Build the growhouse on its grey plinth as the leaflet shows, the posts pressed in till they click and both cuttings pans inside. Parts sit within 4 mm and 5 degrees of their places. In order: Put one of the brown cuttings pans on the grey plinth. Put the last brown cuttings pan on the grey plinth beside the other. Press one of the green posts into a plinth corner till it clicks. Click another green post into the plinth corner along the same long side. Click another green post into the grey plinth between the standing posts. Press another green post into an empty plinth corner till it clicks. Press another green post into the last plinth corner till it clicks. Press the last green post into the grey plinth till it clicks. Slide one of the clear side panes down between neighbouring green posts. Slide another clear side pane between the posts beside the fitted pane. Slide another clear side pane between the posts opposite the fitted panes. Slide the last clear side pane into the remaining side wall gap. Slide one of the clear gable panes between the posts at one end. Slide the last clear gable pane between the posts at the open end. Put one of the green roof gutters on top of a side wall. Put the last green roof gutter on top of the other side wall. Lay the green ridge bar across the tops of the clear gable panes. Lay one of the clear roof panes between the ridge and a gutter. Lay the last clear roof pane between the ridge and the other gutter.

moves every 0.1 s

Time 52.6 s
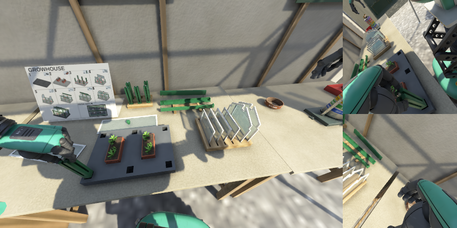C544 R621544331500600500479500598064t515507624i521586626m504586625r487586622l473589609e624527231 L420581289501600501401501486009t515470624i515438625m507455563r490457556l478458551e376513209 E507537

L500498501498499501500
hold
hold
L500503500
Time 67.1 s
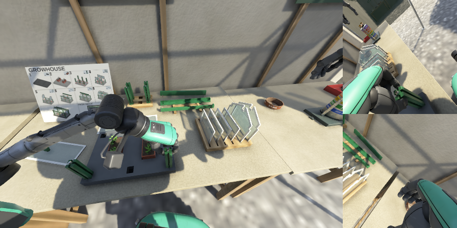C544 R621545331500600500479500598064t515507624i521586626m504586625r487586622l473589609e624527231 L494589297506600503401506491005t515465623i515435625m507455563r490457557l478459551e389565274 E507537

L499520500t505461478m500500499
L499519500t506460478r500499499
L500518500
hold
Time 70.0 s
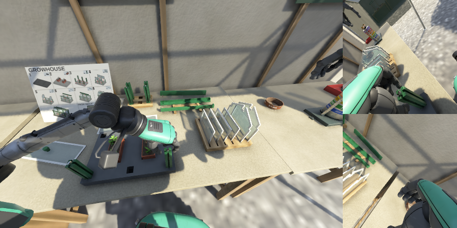C544 R621545331500600500479500598064t515507624i521586626m504586625r487586622l473589609e624527231 L493585298507600504401508491020t515477624i515427625m506457572r490459563l478460556e388564273 E507537

L496479512499497500500m500500502r500500502l500500502
L491480524499494500500m500499502r500500502
L486483537500491501500r500500502
L482486545500487501500r500500502l500500501
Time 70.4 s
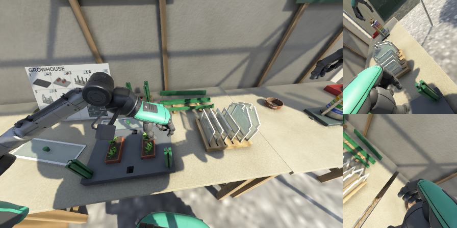C544 R621545331500600500479500598064t515507624i521586626m504586625r487586622l473589609e624527231 L489577310506600504402507481019t515477624i515429626m506456574r490459565l478460558e388561276 E507537

L481488549500484501500
L482488549500483501500
L484488548500482501500l501501501
L485489547500482501500
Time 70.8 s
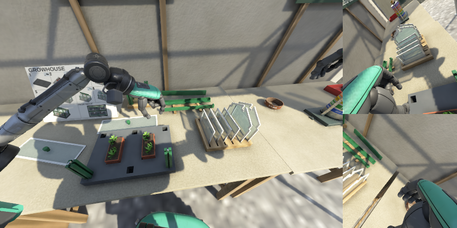C544 R621545331500600500479500598064t515507624i521586626m504586625r487586622l473589609e624527231 L481572331504600504410506456019t515477624i515429626m506456574r490460566l478460559e390559279 E507537

L486489546500482500500
L486489544500482500500
L488490543500481501500
L489490542500481501500
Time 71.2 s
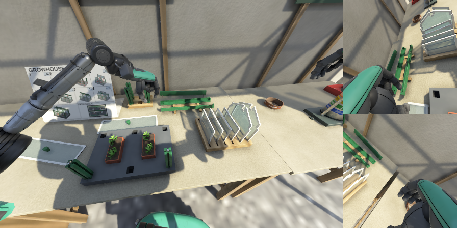C544 R621545331500600500479500598064t515507624i521586626m504586625r487586622l473589609e624527231 L476568350503600504425504434019t515477624i515429626m506456574r490460566l479461559e395557285 E507537

L489491542500482501500
L487493542500482501500
L485495542500481500500e512491513
L482498541500481500500
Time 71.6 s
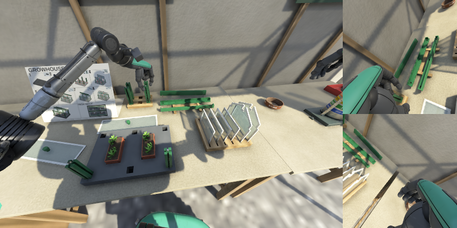C544 R621545331500600500479500598064t515507624i521586626m504586625r487586622l473589609e624527231 L470565368501600503446503416019t515477624i515429626m506456574r490460566l479461559e401554291 E507537

L478501539500482501500
L475504537500482501500
L472507536500482500500
L469509536500482500500
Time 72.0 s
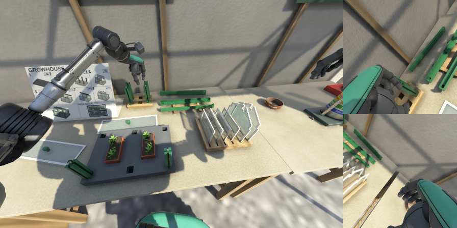C544 R621545331500600500479500598064t515507624i521586626m504586625r487586622l473589609e624527231 L459568383501600501469501405019t515477624i515429626m506456574r490460566l479461559e405551295 E507537

L467510536500481501500
L465511537501481501500
L463513537501483500500
L462514535500484500500
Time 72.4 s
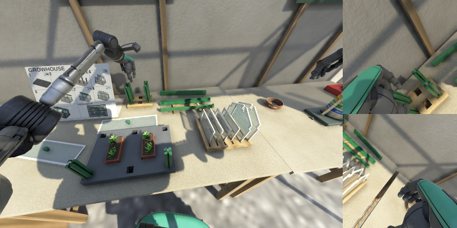C544 R621545331500600500479500598064t515507624i521586626m504586625r487586622l473589609e624527231 L444573399500600500495500400019t515477624i515429626m506456574r490460566l479461559e411549298 E507537

L463515533500485501500
L468514529501488501500
L476511522501492501500
L485508513501495501500
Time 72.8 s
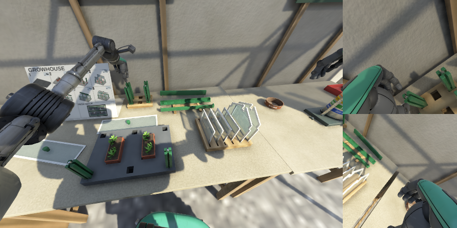C544 R621545331500600500479500598064t515507624i521586626m504586625r487586622l473589609e624527230 L432578410500600499511499401019t515477624i515429626m506456574r490460566l479461559e420544303 E507537

L494504506
L498501502
hold
hold
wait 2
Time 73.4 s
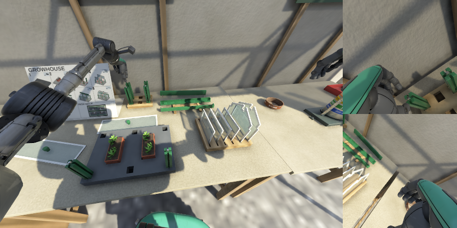C544 R621545331500600500479500598064t515507624i521586626m504586625r487586622l473589609e624527231 L431579411499600500512501401019t515477624i515429626m506456574r490460566l479461559e421543304 E507537

L500500499
hold
hold
hold
L500506500
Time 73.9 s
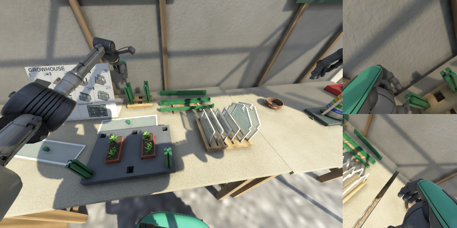C544 R621545331500600500479500598064t515507624i521586626m504586625r487586622l473589609e624527231 L431579411499600500512501401019t515477624i515429626m506456574r490460566l479461559e421544303 E507537

L500513500
L500516500
L500516500
L500516500
